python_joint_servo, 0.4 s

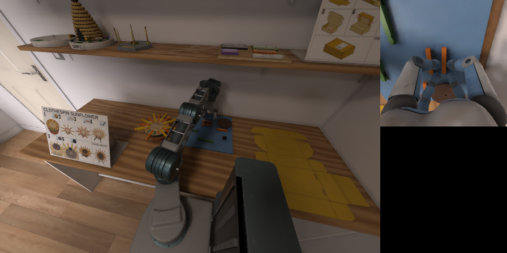R joints 71 31 65 26 24 89 12, -31 -669 54, 0 1 -100, -74 -67 -1, 28, tips 0 -23 157, 23 0 157, 0 24 157, -23 0 157. Torso joints 499. Base. Head -78 44. Camera -43 82 676, 15 -70 -69, -98 -21 0
arm.servo_j([1.240, 0.548, 1.141, 0.456, 0.413, 1.554, 0.206])
arm.gripper.move(0.028)
arm.move_thumb(0.000, -0.023, 0.157)
arm.move_index(0.023, 0.000, 0.157)
arm.move_middle(0.000, 0.024, 0.157)
arm.move_ring(-0.023, 0.000, 0.157)
torso.move(0.499)
base.move(0.000, 0.000, 0.000)
head.move(-1.362, 0.767)

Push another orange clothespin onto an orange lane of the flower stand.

arm.servo_j([1.212, 0.584, 1.180, 0.396, 0.420, 1.567, 0.196])
arm.gripper.move(0.027)
arm.move_thumb(0.000, -0.021, 0.157)
arm.move_index(0.021, 0.000, 0.157)
arm.move_middle(0.000, 0.021, 0.157)
arm.move_ring(-0.021, 0.000, 0.157)
head.move(-1.360, 0.767)
